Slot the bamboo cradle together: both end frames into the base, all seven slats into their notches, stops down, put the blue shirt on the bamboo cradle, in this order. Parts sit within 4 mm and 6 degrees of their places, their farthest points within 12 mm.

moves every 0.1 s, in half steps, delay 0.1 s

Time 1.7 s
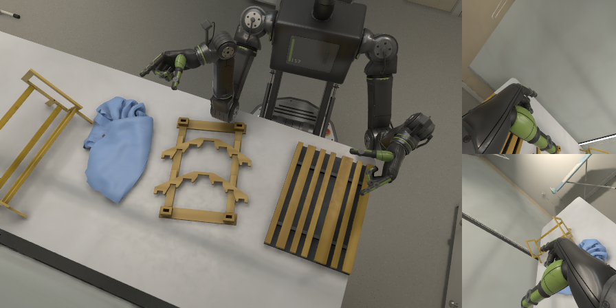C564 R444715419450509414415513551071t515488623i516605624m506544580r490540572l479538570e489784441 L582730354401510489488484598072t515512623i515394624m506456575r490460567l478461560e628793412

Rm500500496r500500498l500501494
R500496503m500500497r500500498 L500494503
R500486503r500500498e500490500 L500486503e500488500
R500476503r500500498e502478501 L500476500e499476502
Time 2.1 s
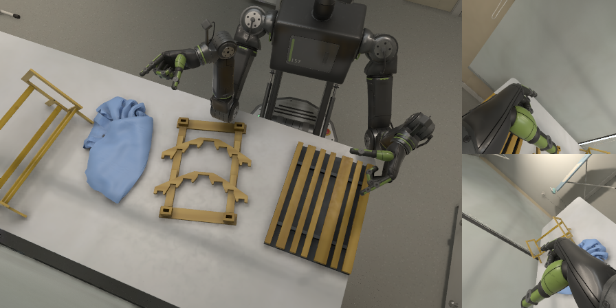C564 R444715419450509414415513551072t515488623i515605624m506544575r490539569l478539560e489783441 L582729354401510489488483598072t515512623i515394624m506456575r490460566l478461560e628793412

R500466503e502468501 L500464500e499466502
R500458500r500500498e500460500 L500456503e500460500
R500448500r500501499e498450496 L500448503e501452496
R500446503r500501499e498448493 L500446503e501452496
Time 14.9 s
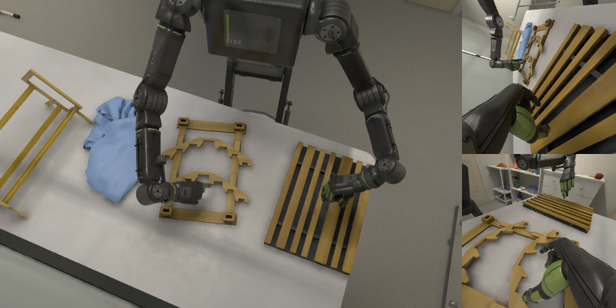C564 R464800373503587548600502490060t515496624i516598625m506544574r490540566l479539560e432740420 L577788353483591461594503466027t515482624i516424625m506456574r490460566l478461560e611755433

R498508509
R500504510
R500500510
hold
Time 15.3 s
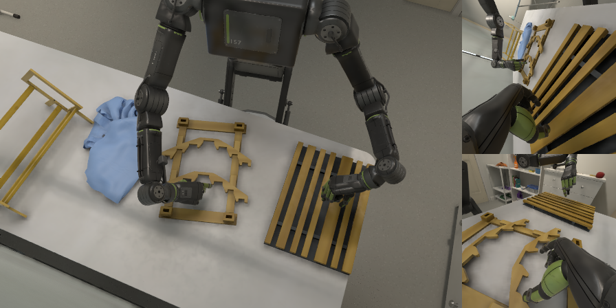C564 R464802374503587548600502490060t515496624i516598625m506544574r490540566l479539560e433741421 L577788353483591461594503466027t515482624i516424625m506456574r490460566l478461560e611755433

hold
hold
Rt500505500i500494500
hold
Rt500505500
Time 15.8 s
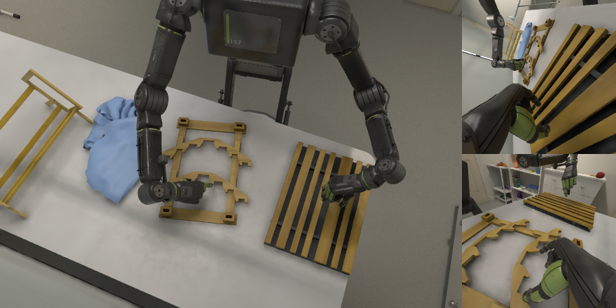C564 R464802375503588548600502490058t515497625i516596625m506544574r490540566l479539560e432741422 L577788353483591461594503466027t515482624i516424625m506456574r490460566l478461560e611755433

Rt499504500i499495500
Rt499505500i499495500
Ri500495500
Rt500504500i500495500
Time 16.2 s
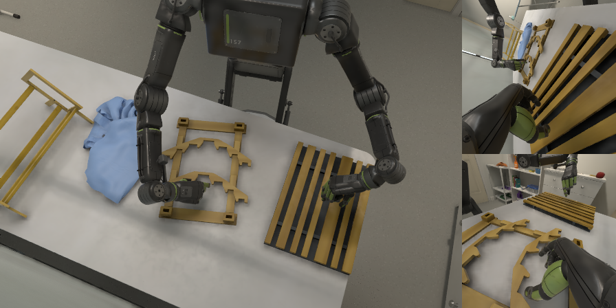C564 R464802375503588548600502490047t515504625i515588625m506544574r490540566l479539560e432741422 L577788353483591461594503466027t515482624i516424625m506456574r490460566l478461560e611755433

Rt500504500i500495500
Rt500504500i500495500
Rt500504500i500495500
Rt500503500i500495500
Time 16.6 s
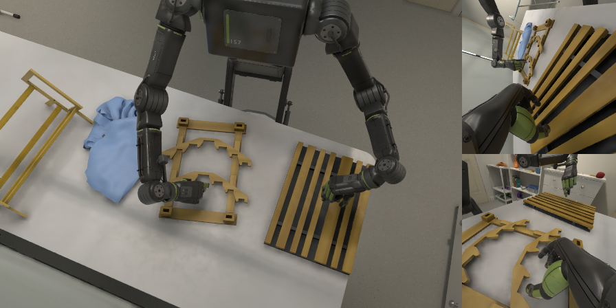C564 R464802375503588548600502490039t515509625i515582625m506544574r490540566l479539560e432741422 L577788353483591461594503466027t515482624i516424625m506456574r490460566l478461560e611755433

Rt500504500i500495500
Rt500504500i500495500
Rt500504500i500495500
Rt501504500i500495500
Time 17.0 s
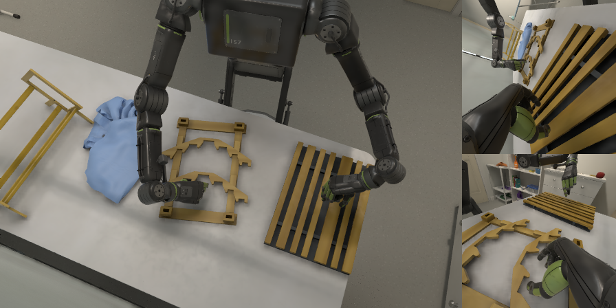C564 R464802375503588548600502490032t515513624i515576625m506544574r490540566l479539560e432741422 L577788353483591461594503466027t515482624i516424625m506456574r490460566l478461560e611755433

Rt501504500i500495500
Rt500504500i500495500
Rt500505500i500495500
Rt500505500i500495500
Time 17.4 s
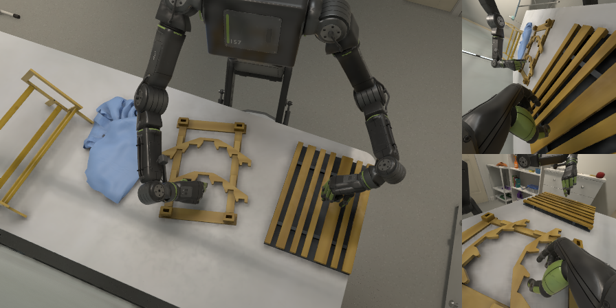C564 R464802375503588548600502490024t515518624i515570626m506544574r490540566l479539560e432741422 L577788353483591461594503466027t515482624i516424625m506456574r490460566l478461560e611755433

Rt500505500i500495500
Rt500505500i500495500
Rt500505500i500494500
Rt500505500i500494500
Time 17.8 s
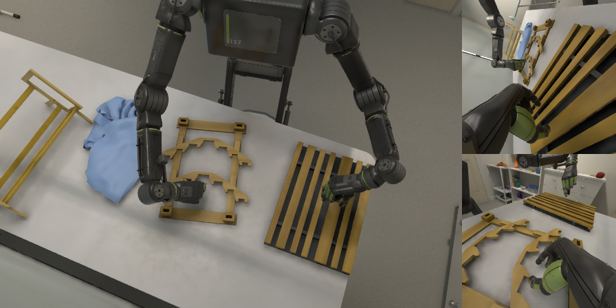C564 R464802375503588548600502490015t515524625i515564626m506544574r490540566l479539560e432741422 L577788353483591461594503466027t515482624i516424625m506456574r490460566l478461560e611755433

Rt500505500i501494500
Rt500505500i501494500
Rt500505500i501494500
Rt499505500i500494500
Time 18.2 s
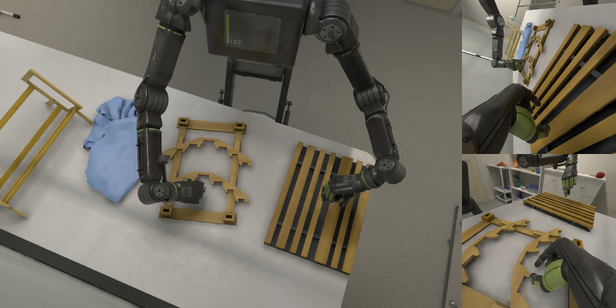C564 R464802375503588548600502490006t515530625i516557626m506544574r490540566l479539560e432741422 L577788353483591461594503466027t515482624i516424625m506456574r490460566l478461560e611755433

Rt499505500i500495500
Rt500506500i500496499
Rt500506500
R498498503500496500500t500506500
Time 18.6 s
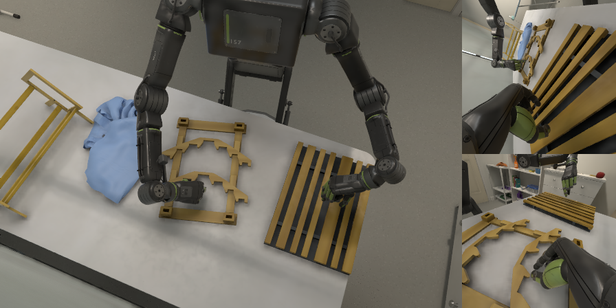C564 R464802375503588548600502490000t515536625i517551625m506544574r490540566l479539560e432741422 L577788353483591461594503466027t515482624i516424625m506456574r490460566l478461560e611755433

R500500503500488500500t500506500
R502500501500482500500t500504498i500497499
R500498503500482500500t501509497i502491497m500500498r500500498l500500498
R500496503500486500500t501505498i501494498m500500497r500500497l500500497
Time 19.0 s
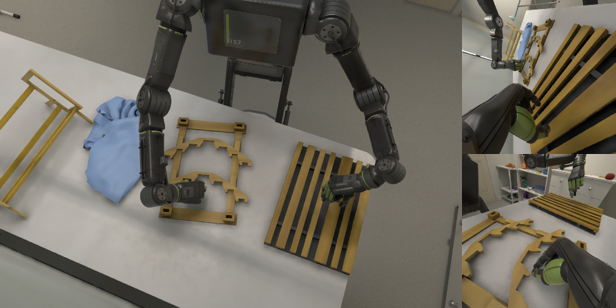C564 R464802375498587548600502500000t515540625i517552626m506544574r490540566l479539560e435739419 L577788353483591461594503466027t515482624i516424625m506456574r490460566l478461560e611755433

R500492503500490500500m500500497r500500497
R500486503m500500497r500500497l501500498
R498480503500504500500m500500497r500501498l500501498
R496478502494508501500t501504499i501496499r500501498
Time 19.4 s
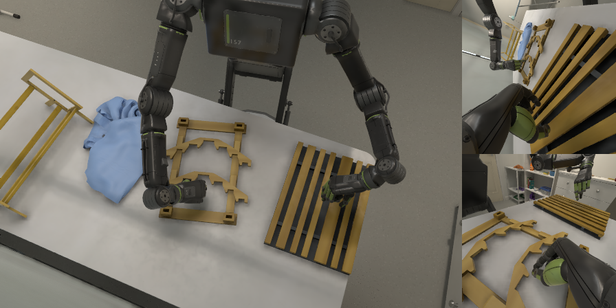C564 R464801375495587548600502505000t515540624i517551625m506544570r490540562l479539557e437738417 L577788353483591461594503466027t515482624i516424625m506456574r490460566l478461560e611755433

R497480498484504501500m500500498
R496480492477502500500
R495476486470502500500t500504498
R497476485466502502500e459506534
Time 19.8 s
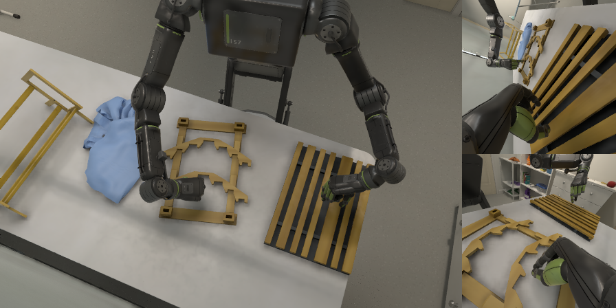C564 R464797372497593537600503502000t515539625i517551625m506544568r490541561l478540555e430740422 L577788353483591461594503466027t515482624i516424625m506456574r490460566l478461560e611755433

R497476485463502502500
R497476485463502502500
R495478484464504500500
R496482482464502500500i500497499
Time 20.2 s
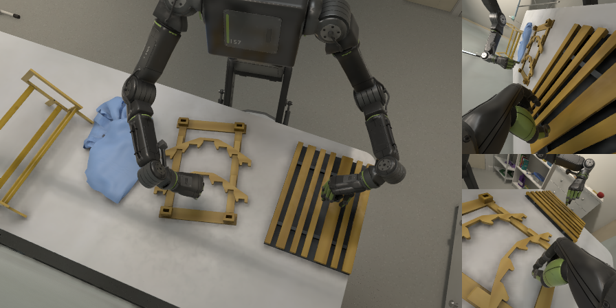C564 R463792367496599510600504499000t515539624i517550625m506544568r490541561l478540555e421742430 L577788353483591461594503466027t515482624i516424625m506456574r490460566l478461560e611755433

R495484481463502502500
R494484478463502502500
R495488476463502502500
R497490475463502502500t501504499
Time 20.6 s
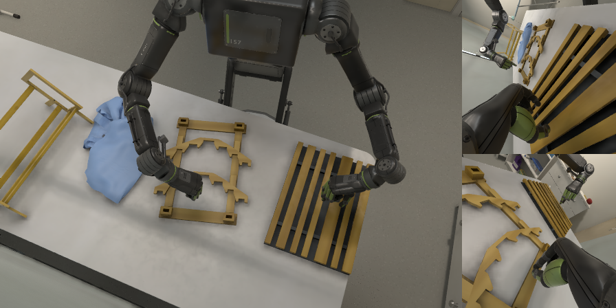C564 R463789361495598482600504496000t515539624i517550625m506544568r490541561l478540555e417744436 L577788353483591461594503466027t515482624i516424625m506456574r490460566l478461560e611755433

R495490474463502502500
R495492474464502500500i501498499
R495492474466502502500
R494494472465502503500
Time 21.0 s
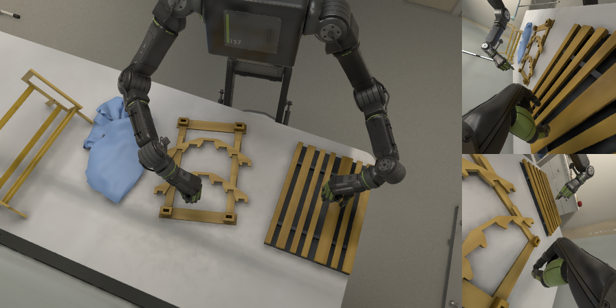C564 R462787354494590457600503494000t515538624i517549625m506544568r490541561l478540555e415747442 L577788353483591461594503466027t515482624i516424625m506456574r490460566l478461560e611755433

R494496472463502502500t500504499i500501500m500500501
R494498475466502502500m500500502r500500501l501500501
R496500479472502501500
R499502484479502501500t500504498m500500502r500500501
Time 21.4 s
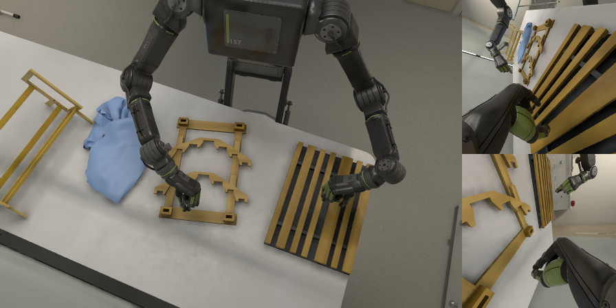C564 R461786347493576435600503492000t515538625i518549625m506544569r490541562l479540556e416750447 L577788353483591461594503466027t515482624i516424625m506456574r490460566l478461560e610755433

R499502489486502502500r500500501
R498500496492500501500l500499501
Rt500505498i500500499m500500499l500499500
R499498502r500500499l500500499
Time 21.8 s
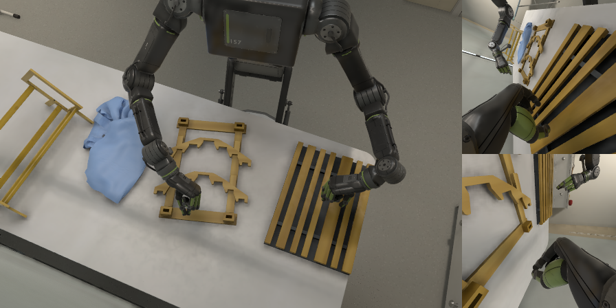C564 R461787344492569428600502491000t515537624i518549625m506544571r490541563l479540557e417752449 L577788353483591461594503466027t515482624i516424625m506456574r490460566l478461560e610755433

Rm500500498
Ri500501500r500501498
R499498504503500500500t500501500i499506501r500500499 L500500503
R501498506506500499500t500482502i498525504m500500502r500500502l500500502 L505504504500502500500
R503500510510500497500t500462501i498543502m500500505r500498503 L508510503
R503502515515500497500t500458499i498543500m500500505r500499503l500500503 L510512503
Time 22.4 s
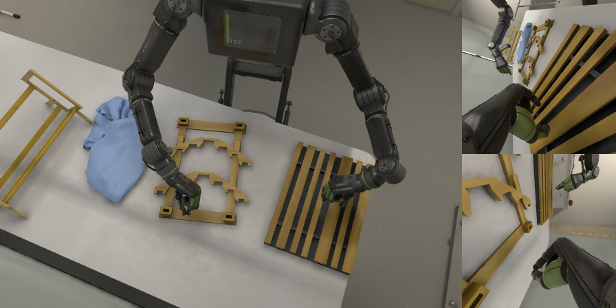C564 R461787345492571430600502491000t514534624i517553626m506544569r491541562l479540556e417752449 L578788353483591461594503466027t515482624i516424625m506456574r490460566l478461560e611755433

R504504521522500497500t500472498i499532497 L509514505500502500500
R506504525530500498500r500500502 L509514505
R508506526534500496500t500497500l500499501 L512516504
R509506527535502494500 L512514504
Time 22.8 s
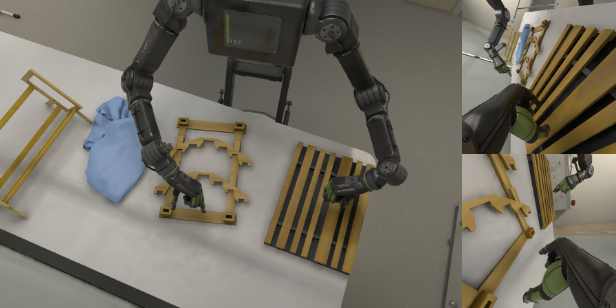C564 R462788349493582443600502491061t514494624i515597626m506544574r491540565l479540559e416750446 L580792353482591462593504465027t515482624i516424625m506456574r490460566l478461560e611755433

R509506527535502494500t501501500 L509512505500502500500
R509508527536500495500i500499500 L508512503
R508508526535500497500 L506506502
R508508526534500496500t500501500
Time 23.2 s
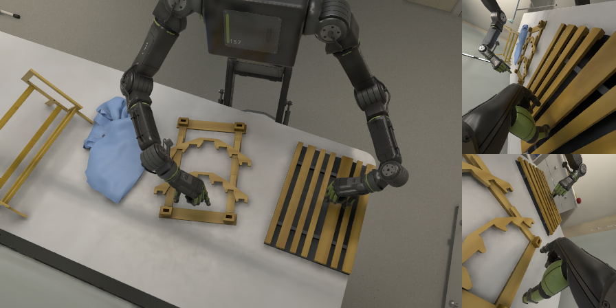C564 R464791356496594467600501491062t515494624i515599626m506544574r491540566l478539560e417748441 L582795354481591462593504464027t515482624i516424625m506456574r490460566l478461560e611755434

R508508529535500494500 L500498503
R508510529535500494500 L498498503
R506510528536500495500
R508510526535502497500
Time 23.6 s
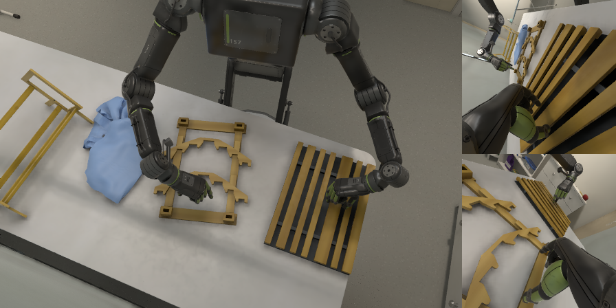C564 R466793362498600493600501491061t515495624i515599626m506544574r491540566l478539560e420746435 L583796354482591462593504464027t515482624i516424625m506456574r490460566l478461560e611755434

R508510526534502496500
R508510526535500494500
R506510528535500494500
R509512527534500496500
